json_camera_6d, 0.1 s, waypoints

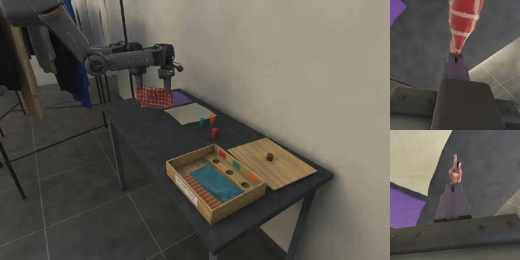R -150 -220 1310, -1 87 49, -36 45 -82, 3. L -317 -252 1367, -1 87 49, -36 45 -81, 2. Base. Camera 1402, 1 -88 -48
{"right": {"position": [-0.150, -0.220, 1.310], "rotation": [0.931, 0.184, -0.315, -0.365, 0.449, -0.815], "gripper": 0.003}, "left": {"position": [-0.317, -0.252, 1.367], "rotation": [0.932, 0.182, -0.314, -0.363, 0.452, -0.815], "gripper": 0.002}, "base": [0.000, 0.000, 0.000]}

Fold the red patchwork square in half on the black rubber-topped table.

{"right": {"position": [-0.151, -0.218, 1.308], "rotation": [0.931, 0.184, -0.315, -0.365, 0.448, -0.816], "gripper": 0.005}, "left": {"position": [-0.316, -0.253, 1.367], "rotation": [0.928, 0.186, -0.322, -0.372, 0.449, -0.813], "gripper": 0.003}, "base": [0.051, -0.101, -0.173]}
